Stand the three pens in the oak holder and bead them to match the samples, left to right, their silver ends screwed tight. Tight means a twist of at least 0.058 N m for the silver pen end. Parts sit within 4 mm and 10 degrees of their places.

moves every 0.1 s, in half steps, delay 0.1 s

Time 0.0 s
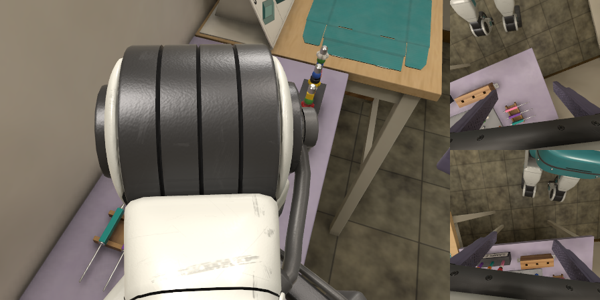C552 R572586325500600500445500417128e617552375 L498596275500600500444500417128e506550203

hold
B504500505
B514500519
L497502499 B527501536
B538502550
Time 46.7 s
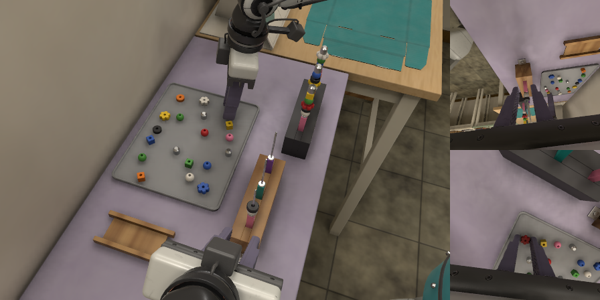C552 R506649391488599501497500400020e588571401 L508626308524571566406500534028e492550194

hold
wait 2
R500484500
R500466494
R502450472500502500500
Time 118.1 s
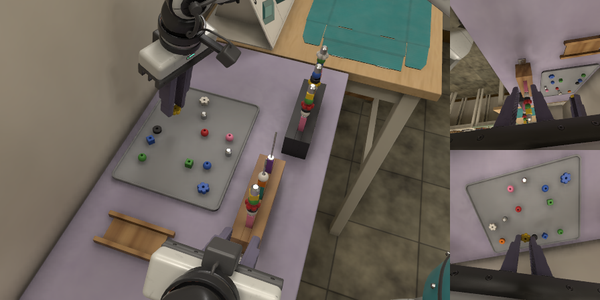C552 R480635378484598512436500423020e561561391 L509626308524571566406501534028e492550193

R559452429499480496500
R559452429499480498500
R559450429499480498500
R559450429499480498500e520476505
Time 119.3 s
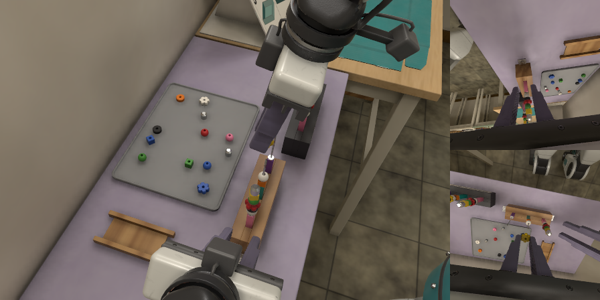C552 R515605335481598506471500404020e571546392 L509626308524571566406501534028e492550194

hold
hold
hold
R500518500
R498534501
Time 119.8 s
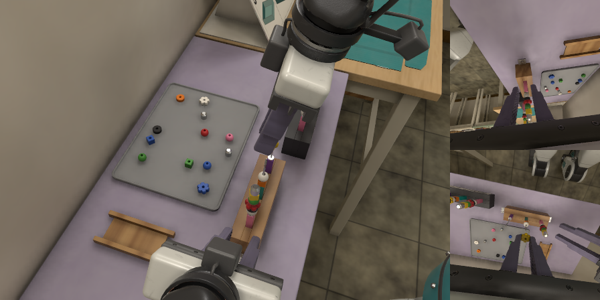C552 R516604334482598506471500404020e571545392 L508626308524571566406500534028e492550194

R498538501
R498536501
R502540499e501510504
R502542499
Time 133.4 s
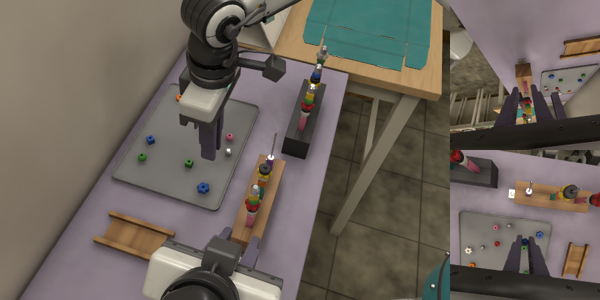C552 R498633353499600500466500406014e562559391 L508626308524571566406501534028e492551193

R555422447
R557422446e512460497
R555424447e509458493
R552428450e506462492
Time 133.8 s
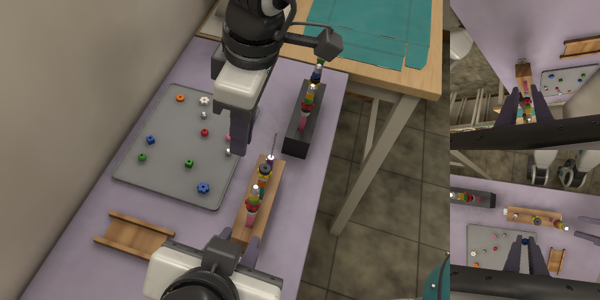C552 R510615341499600501466500406014e566552392 L508626308524571566406501534028e492551193

R541446461
R526464474
R513484486
hold
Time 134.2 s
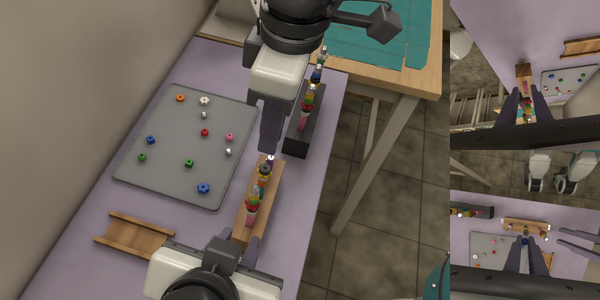C552 R518605334499600500466500406014e567545390 L508626308524571566406501534028e492550194

hold
hold
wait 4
R498514501
R498526501
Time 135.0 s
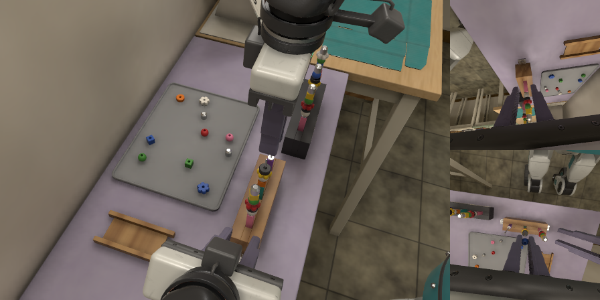C552 R518605333500600500466500406014e567545390 L508626308524571566406500534028e492550194

R500534500
R500536500
R500532500
R500528500
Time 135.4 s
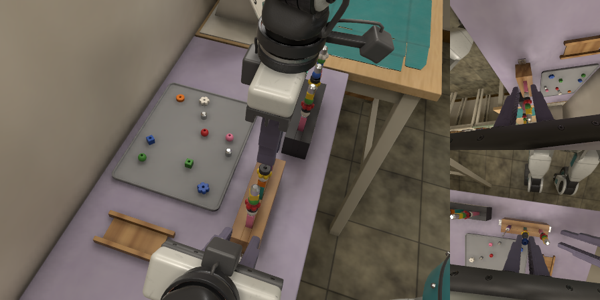C552 R518612333500600500466500406014e566548391 L508626308524571566406500534028e492550194

R502526499
R500524500
R500514500
R500504500
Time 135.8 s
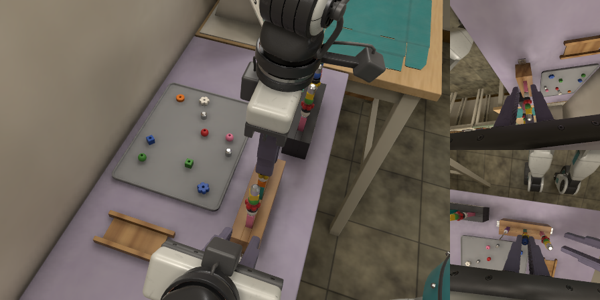C552 R518617333500600500466500406014e566551391 L508626308524571566406500534028e492550194

hold
hold
R500500500500500500514
R500500500500500500510
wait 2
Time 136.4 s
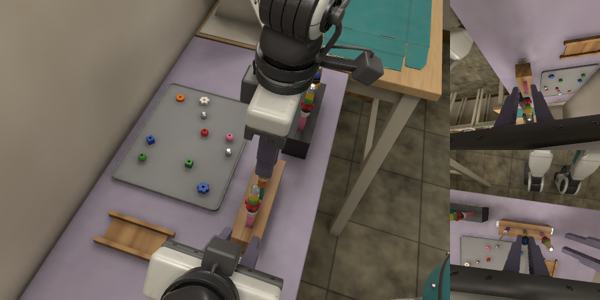C552 R518618333500600500466500406017e566551391 L508626308524571566406500534028e492550194

hold
hold
R490500503
R476500509e492494494
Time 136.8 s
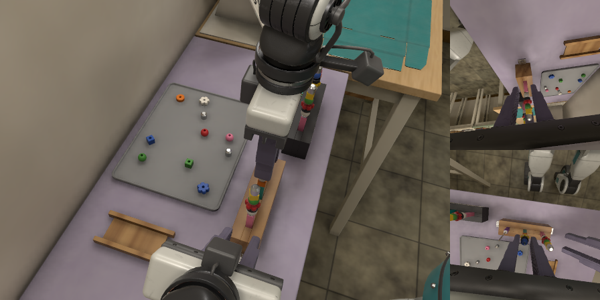C552 R518618333500600500466500406024e566551391 L508626308524571566406500534028e492550194

R454502522500500500497
R432508538500500500507
R432520561
R453536582
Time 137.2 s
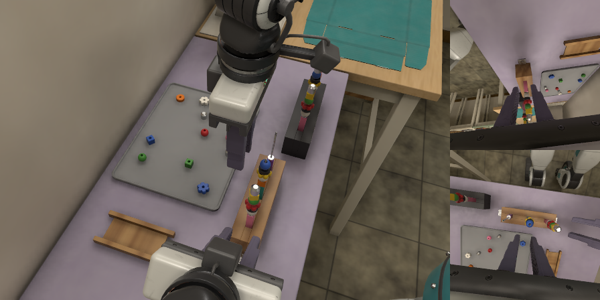C552 R506619340501600500466500406022e563551390 L508626308524571566406500534028e492550194

R471544594
R478548598e528522519
R478548598
R478548596
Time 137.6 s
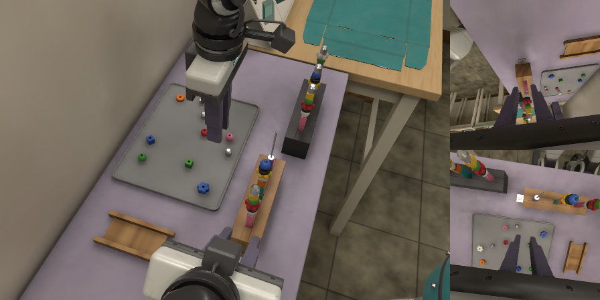C552 R499629360500600499466500406021e566557393 L509626308524571566406500534028e492550194

R480548595
R479546593
R481538580
R487526556
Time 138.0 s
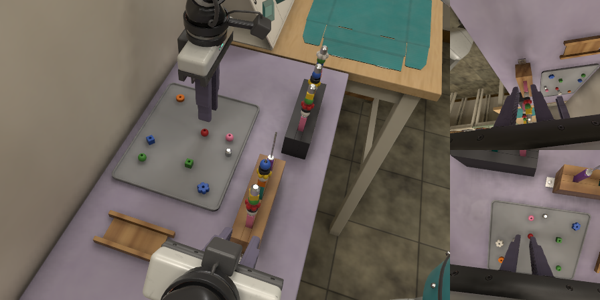C552 R495639381500600499466499406021e568562395 L508626308524571566406500534028e492550194

R492514531
R497506511
hold
hold
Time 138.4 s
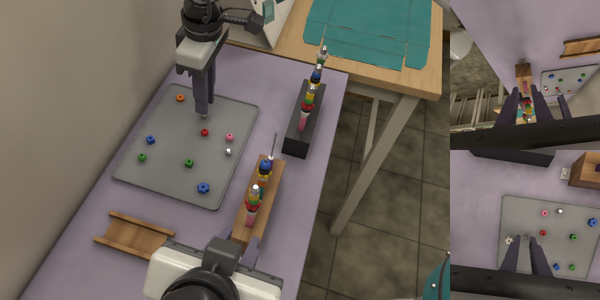C552 R493642387500600500466500406021e567564394 L508626308524571566406500534028e492550194

hold
R498514499
R496530499
R496534501
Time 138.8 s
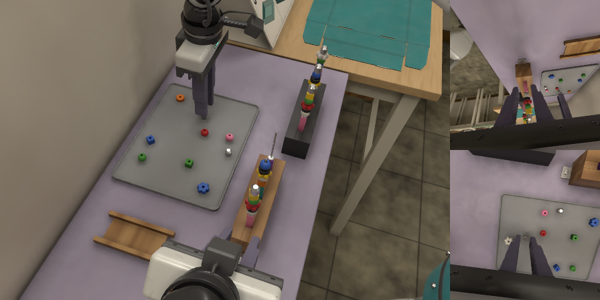C552 R493644387500600500466500406021e567565394 L509626308524571566406500534028e492550194

R498530501
R499518498
hold
hold
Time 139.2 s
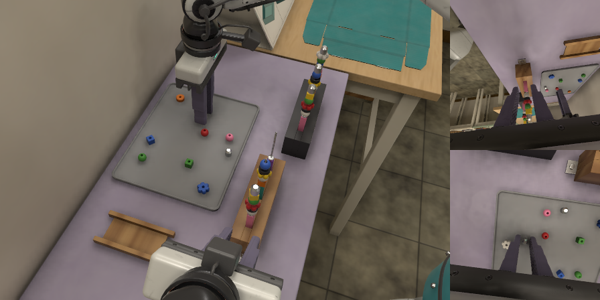C552 R493650387500600500466500406021e566567394 L508626308524571566406500534028e492550194

R500500500500500500479
hold
hold
hold
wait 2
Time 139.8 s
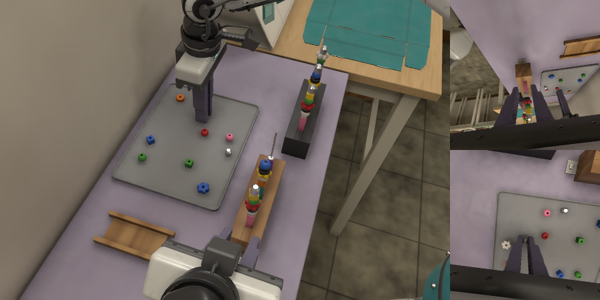C552 R493650387500600500466500406012e566567394 L508626308524571566406500534028e492550194

hold
hold
R500484500
R503464495e504478501
R512446476
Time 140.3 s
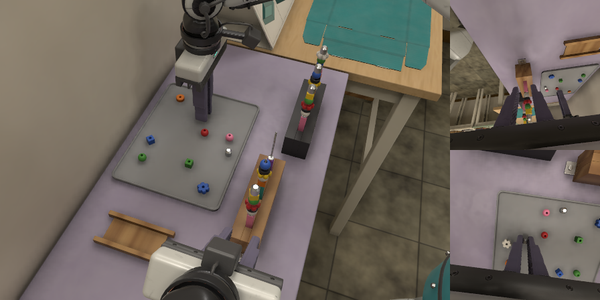C552 R493647387500600500466500406012e566567394 L508626308524571566406501534028e492550194

R524436452
R531436435
R537440425
R537444421
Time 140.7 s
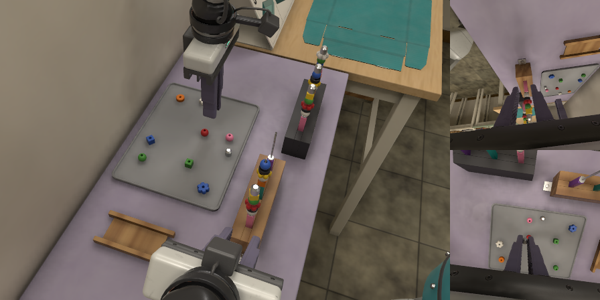C552 R498634375499600501466500406012e570561395 L509626308524571566406500534028e492551193

R537444419
R539444418
R539444418
R537444419e491466490
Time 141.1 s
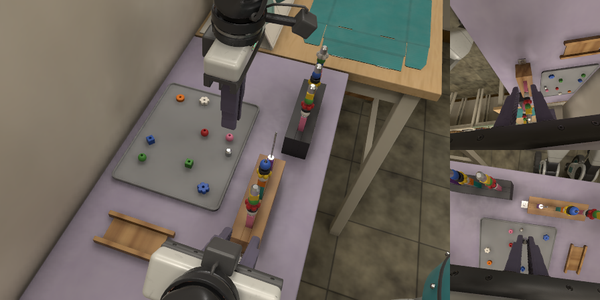C552 R507621358499600501466500406012e572556395 L508626308524571566406501534028e492551193

R537444419
R537446421
R535450425
R526462445
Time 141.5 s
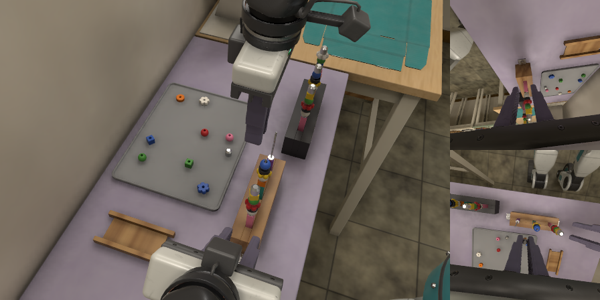C552 R515609340499600501466500406012e569549393 L508626308524571566406501534028e492550194

R515474465
R508488483
hold
hold
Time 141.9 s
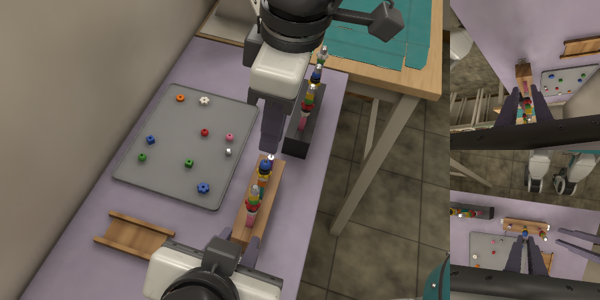C552 R518604334500600500466500406012e567545390 L508626308524571566406501534028e492550194

hold
R498516499
R498532499
R498538501
R499536502
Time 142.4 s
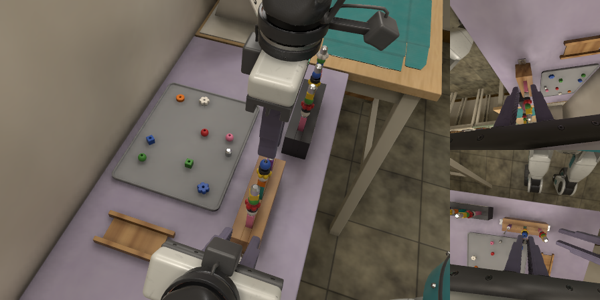C552 R518607333500600500466500406012e566546390 L509626308524571566406500534028e492550194

R500528500e501506502
R501520498e502500501
R501510498
hold
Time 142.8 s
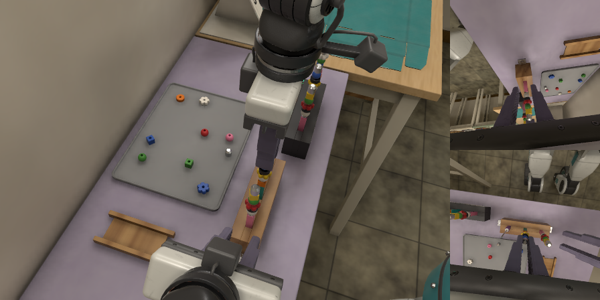C552 R517614333500600500466500406012e566548391 L508626308524571566406500534028e492550194

hold
R500504500500544500500
R500504500500588500500
R500504500500602500500e504488499
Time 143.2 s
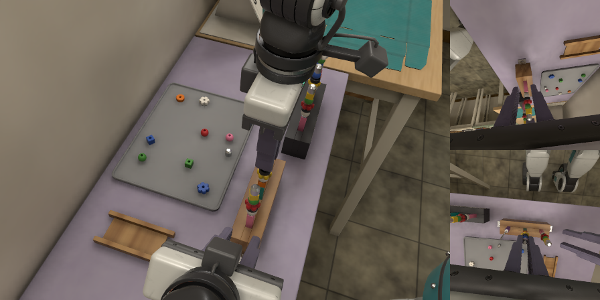C552 R517614333500600500453500412012e566548391 L509626308524571566406500534028e492550194

R500504500498604501500
R500504500498606501500
R501502502500606500500e506486498
R500502500500604500500
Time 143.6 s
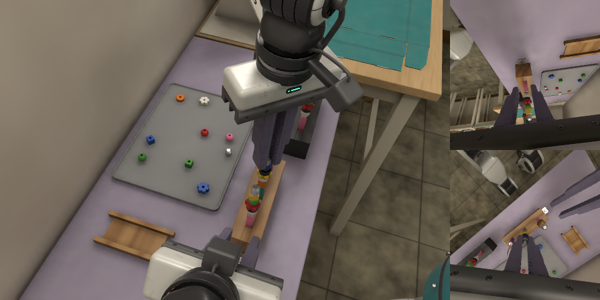C552 R518614333500600500404500470012e567546390 L509626308524571566406500534028e492550194

R500504500500604500500
R500502500500604500500e503486497
R500502500498606501500
R500502500500606500500e505484496
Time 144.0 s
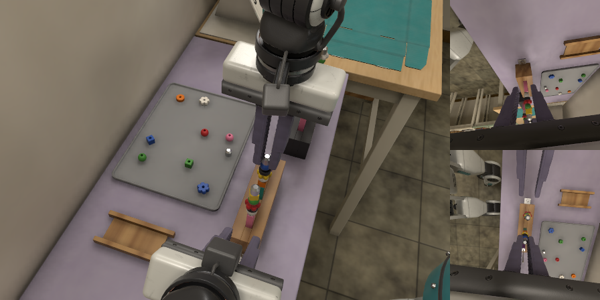C552 R518614333500600500412500547012e567542389 L509626308524571566406500534028e492550194

R500502500500604500500
R500502500500604500500
R502502499500604500500e505482494
R500502500500602500500
